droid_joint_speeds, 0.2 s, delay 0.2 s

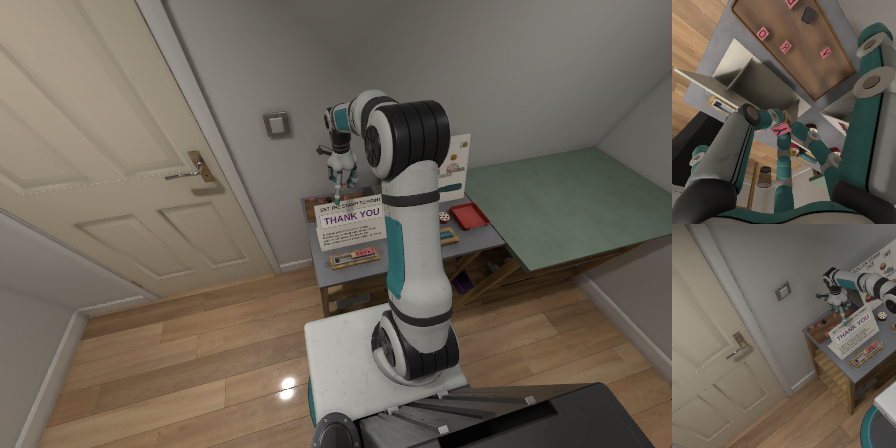R joints -1 31 87 -6 66 104, 635 -11 222, -7 -10 -99, -17 -98 11, 17, tips 0 -15 146, 105 -34 135, 10 14 146, -10 13 147, -106 -35 135. Torso joints 640. Base. Camera 15 170 818, 59 -14 -80, -23 -97 0

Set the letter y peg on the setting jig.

[-0.23, -0.48, 0.81, -0.09, -0.54, -1.51, 0.92, 0.000, 0.000, 0.000, 0.000, 0.000, 0.000, 0.000, 0.000, 0.000, 0.000, 0.000, 0.000, 0.000, 0.000, 0.000, 0.000, 0.000, 0.000, 0.00]
